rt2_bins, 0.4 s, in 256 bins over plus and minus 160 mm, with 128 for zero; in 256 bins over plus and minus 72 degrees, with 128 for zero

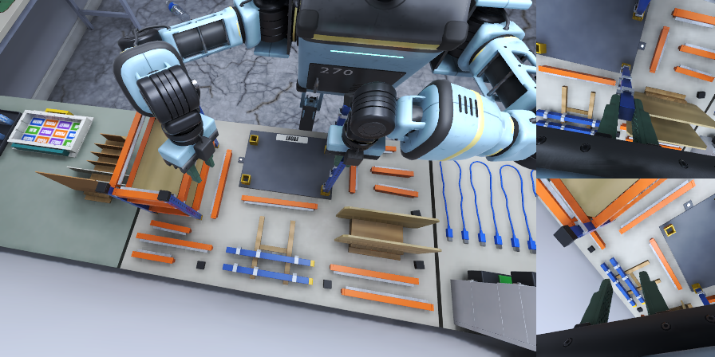R 497 -334 328, 21 1 -98, -93 32 -19, 38. L 400 -14 271, -1 0 -100, -2 100 0, 18. Base. Camera 671 -127 834, -33 -10 -94, -18 98 -5

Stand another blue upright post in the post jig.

0 128 128 128 128 128 127 178 128 128 128 128 128 128 172 128 128 128
